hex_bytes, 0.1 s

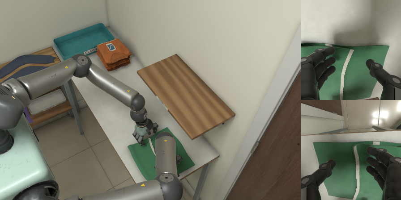R 105 1306 627, 19 98 11, -83 22 -51, 64, tips 0 -41 145, 23 41 147, 0 41 147, -23 41 147. L -4 1308 808, 18 98 11, 82 -21 53, 64, tips 0 41 145, 23 -41 147, 0 -40 147, -23 -41 147. Base. Camera 2130, 1 78 62, 100 -1 0

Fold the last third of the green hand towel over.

7FC8287D781E7FA7FC4F08007D680180082A80180082D80180082B8018007DD7D47C77EE80151880082C8018007C98018007D38018007C9801800800800
